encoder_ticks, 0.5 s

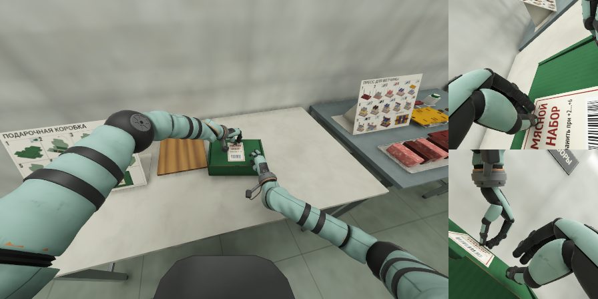R joints 23 37 -49 107 111 53 -96, 521 -121 909, 78 20 -59, 60 4 80, 14, tips 13 26 105, 18 52 105, 4 53 105. L joints 96 15 -124 52 41 7 79, 629 -64 898, 18 -21 -96, -62 74 -28, 4, tips 12 -31 105, 18 -48 105, 4 -48 105. Torso joints 283. Base. Head 0 43. Camera 117 -2 1411, 67 0 -74, 0 -100 0
2306,2473,1486,3267,3313,2650,952,14,13,26,105,18,52,105,4,53,105,3145,2224,635,2645,2517,2131,2941,4,12,-31,105,18,-48,105,4,-48,105,283,0,0,2048,2047,2537

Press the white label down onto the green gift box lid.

2310,2462,1484,3224,3290,2629,994,14,13,26,105,18,52,105,4,52,105,3118,2270,718,2725,2508,2051,2903,16,11,-18,107,18,-48,105,4,-47,105,283,0,0,2048,2046,2537
